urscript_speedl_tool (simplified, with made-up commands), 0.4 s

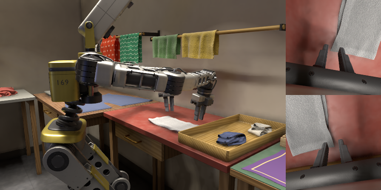R 268 318 1085, -15 98 11, 82 6 57, 26. L 145 317 1261, 6 98 -17, -82 -5 -57, 26. Base. Camera 1130, 0 18 98, 100 2 0

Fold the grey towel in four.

right: speedl(in_tool([0.027, -0.023, -0.002, -0.07, 0.02, 0.16]), a=5)
right: rq_move(189)
left: speedl(in_tool([-0.001, -0.001, -0.009, -0.02, -0.01, 0.15]), a=5)
left: rq_move(188)
set_base([0.000, 0.000, 0.000])
